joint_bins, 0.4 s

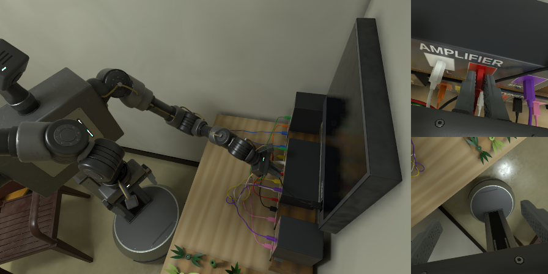R joints 147 -12 -131 96 -28 50 -155, 455 40 468, 0 0 -100, 1 -100 0, 110. L joints 21 27 -1 88 -11 -62 -141, 668 496 168, 70 32 -64, 41 -91 0, 13. Torso joints 856. Base. Camera 835 33 1084, -47 37 -80, 74 66 -13

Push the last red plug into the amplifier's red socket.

128 128 128 127 128 128 128 255 128 128 128 128 128 128 128 83 128 128 128 128
